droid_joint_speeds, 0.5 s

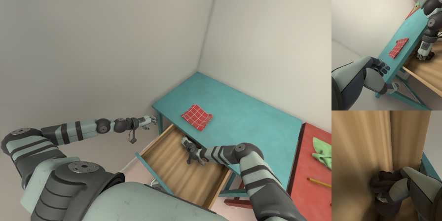R joints 67 7 33 74 -16 40 -112, 493 -29 666, 53 -23 -82, 41 91 1, 27, tips 13 17 104, 17 57 105, 4 57 105, -10 52 102. L joints 26 82 123 128 9 14 -111, 425 215 899, 27 -21 -94, -74 58 -34, 40, tips 13 -13 104, 18 -66 105, 3 -66 106, -11 -66 103. Torso joints 771. Base. Head 18 52. Camera 125 25 1497, 58 19 -79, 31 -95 0

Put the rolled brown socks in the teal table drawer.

[0.01, 0.02, -0.02, -0.01, -0.02, -0.02, 0.00, 0.68, 0.000, -0.004, 0.001, 0.000, 0.004, 0.001, 0.000, 0.003, 0.002, -0.001, 0.002, 0.002, 0.00, 0.00, 0.00, 0.00, 0.00, 0.00, 0.00, 0.50, 0.000, 0.000, 0.000, 0.000, 0.000, 0.000, 0.000, 0.000, 0.000, 0.000, 0.000, 0.000, 0.000, 0.000, 0.000, 0.000, 0.00, 0.00]
